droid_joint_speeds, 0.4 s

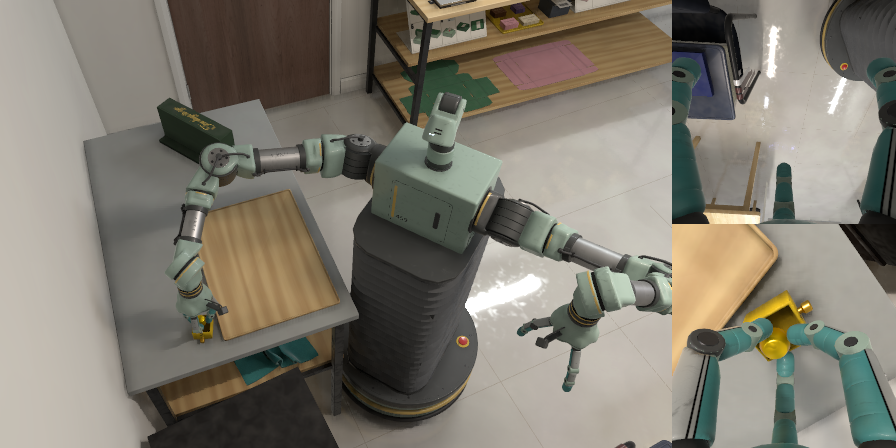R joints 104 51 -122 79 -99 79 -153, 559 -393 55, 6 4 -100, 90 -43 4, 22, tips 0 -20 147, 10 6 144, -21 14 147. L joints 147 79 -109 117 -134 161 -119, 300 427 309, 0 0 -100, 0 -100 0, 142, tips 0 82 147, 71 -41 147, -71 -41 147. Torso joints 287. Base. Camera 1041 306 1467, -53 -31 -79, -52 86 1

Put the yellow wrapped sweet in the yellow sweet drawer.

[-0.01, 0.00, 0.00, 0.01, 0.00, -0.01, 0.01, 0.83, 0.000, -0.022, 0.006, 0.004, 0.001, 0.000, -0.021, 0.026, 0.010, 0.00, 0.00, 0.00, 0.00, 0.00, 0.00, 0.00, 0.00, 0.000, 0.000, 0.000, 0.000, 0.000, 0.000, 0.000, 0.000, 0.000, 0.000, 0.000, 0.000, 0.000]
